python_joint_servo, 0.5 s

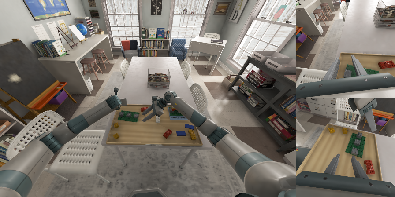R joints 41 24 -44 90 -106 76 -48, 623 -23 70, 2 66 -75, 100 -2 1, 48. L joints 48 28 -61 101 -164 83 64, 743 164 105, 68 8 -73, 11 -99 0, 48. Torso joints 717. Base. Camera 138 -7 712, 73 -7 -68, -9 -100 0
right.servo_j([0.707, 0.418, -0.773, 1.565, -1.854, 1.319, -0.841])
right.gripper.move(0.048)
left.servo_j([0.838, 0.494, -1.059, 1.762, -2.865, 1.441, 1.122])
left.gripper.move(0.048)
torso.move(0.717)
base.move(0.000, 0.000, 0.000)

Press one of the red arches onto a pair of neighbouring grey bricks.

right.servo_j([0.729, 0.553, -0.788, 1.568, -1.606, 1.551, -1.255])
left.servo_j([0.942, 0.325, -1.238, 1.651, -2.881, 1.485, 1.278])
left.gripper.move(0.080)
torso.move(0.716)
